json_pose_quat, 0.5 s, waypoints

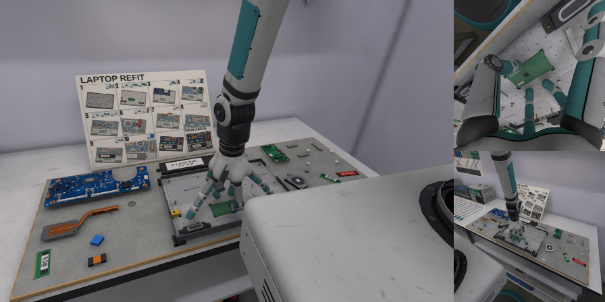R 467 121 46, 0 0 -100, 100 7 0, 51, tips 0 -34 146, 110 -35 132, 20 27 146, -19 27 146, -109 -36 132. Base. Camera -6 292 501, 81 -27 -52, -29 -96 5
{"arm": {"position": [0.467, 0.121, 0.046], "rotation": [0.001, -0.680, -0.733, 0.001], "gripper": 0.051, "thumb": [0.000, -0.034, 0.146], "index": [0.110, -0.035, 0.132], "middle": [0.020, 0.027, 0.146], "ring": [-0.019, 0.027, 0.146], "little": [-0.109, -0.036, 0.132]}, "base": [0.000, 0.000, 0.000]}

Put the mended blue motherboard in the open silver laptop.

{"arm": {"position": [0.467, 0.121, 0.060], "index": [0.113, -0.036, 0.129], "ring": [-0.020, 0.027, 0.146], "little": [-0.113, -0.036, 0.129]}}
